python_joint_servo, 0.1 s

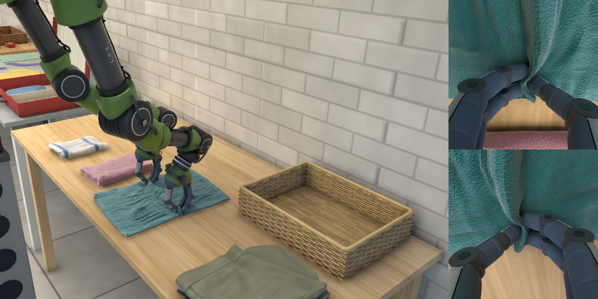R joints -20 14 54 16 -105 23, 418 -69 20, 0 1 -100, 100 -8 0, 0, tips 0 -9 145, 12 8 147, -12 9 146. L joints -9 15 53 3 -107 5, 442 156 20, 1 0 -100, -100 8 -1, 0, tips 0 12 145, 12 -3 146, -12 -4 146. Torso joints 820. Base. Camera -262 -1109 777, 59 70 -41, 77 -63 2
right.servo_j([-0.341, 0.243, 0.947, 0.280, -1.826, 0.403])
right.gripper.move(0.000)
right.move_thumb(0.000, -0.009, 0.145)
right.move_index(0.012, 0.008, 0.147)
right.move_middle(-0.012, 0.009, 0.146)
left.servo_j([-0.163, 0.255, 0.930, 0.055, -1.869, 0.081])
left.gripper.move(0.000)
left.move_thumb(0.000, 0.012, 0.145)
left.move_index(0.012, -0.003, 0.146)
left.move_middle(-0.012, -0.004, 0.146)
torso.move(0.820)
base.move(0.000, 0.000, 0.000)

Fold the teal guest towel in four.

right.servo_j([-0.349, 0.201, 1.046, 0.267, -1.857, 0.406])
right.move_thumb(0.000, 0.017, 0.130)
right.move_index(0.012, -0.014, 0.135)
right.move_middle(-0.012, -0.012, 0.136)
left.servo_j([-0.159, 0.182, 1.078, 0.069, -1.883, 0.104])
left.move_thumb(0.000, -0.015, 0.130)
left.move_index(0.012, 0.018, 0.135)
left.move_middle(-0.012, 0.016, 0.135)
